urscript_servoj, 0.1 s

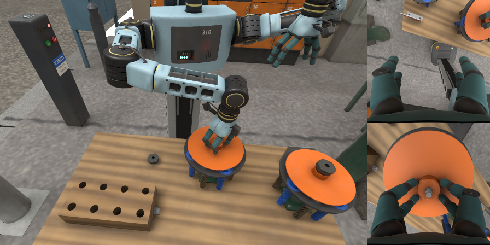R joints 94 11 -97 83 -82 87 131, 454 9 940, -7 -3 -100, -50 87 1, 42, tips 19 -29 131, 19 29 131, -19 29 131, -19 -28 131. L joints 129 71 -89 121 -58 114 -33, 329 273 1162, 0 0 -100, 0 -100 0, 112, tips 19 66 131, 19 -66 131, -19 -66 131, -19 66 131. Torso joints 684. Base. Camera 845 -198 1441, -70 15 -69, 19 98 2
servoj([1.6446, 0.1993, -1.6971, 1.4531, -1.4294, 1.5214, 2.2912]) # right
rq_move(159) # right
set_thumb([0.019, -0.029, 0.131]) # right
set_index([0.019, 0.029, 0.131]) # right
set_middle([-0.019, 0.029, 0.131]) # right
set_ring([-0.019, -0.028, 0.131]) # right
servoj([2.2455, 1.2454, -1.5551, 2.1194, -1.0102, 1.9933, -0.5714]) # left
rq_move(0) # left
set_thumb([0.019, 0.066, 0.131]) # left
set_index([0.019, -0.066, 0.131]) # left
set_middle([-0.019, -0.066, 0.131]) # left
set_ring([-0.019, 0.066, 0.131]) # left
set_torso([0.684])
set_base([0.000, 0.000, 0.0000])

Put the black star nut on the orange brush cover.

servoj([1.6975, 0.2521, -1.6557, 1.5252, -1.4016, 1.5672, 2.2183]) # right
set_index([0.019, 0.030, 0.131]) # right
set_middle([-0.019, 0.029, 0.130]) # right
set_ring([-0.019, -0.029, 0.131]) # right
servoj([2.2463, 1.2448, -1.5546, 2.1201, -1.0091, 1.9934, -0.5698]) # left
